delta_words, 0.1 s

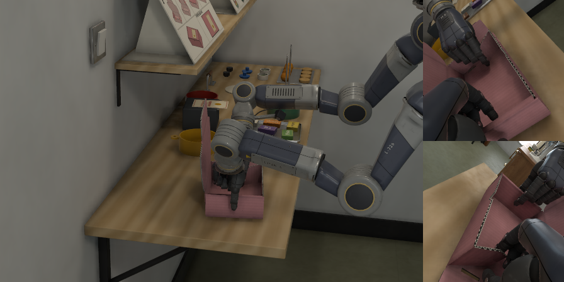R 100 783 1734, -6 99 -14, -9 -14 -99, 1, tips 16 39 121, 15 67 126, 6 43 75, -10 40 66, -21 39 59. L 72 754 1544, 0 100 2, -6 2 -100, 14, tips 15 -26 124, 16 -67 125, 6 -42 69, -10 -41 63, -21 -39 56. Base. Camera 799, 1 36 93, 100 -2 0

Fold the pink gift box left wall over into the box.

R right 2 up 1 away 3 tipaway 0 open 29t497469504i500497499m500500501r500500499l500500500 L right 1 up 29 away 11 ccw 2 open 1t500500500i500499500m500499504r500500501l500500502
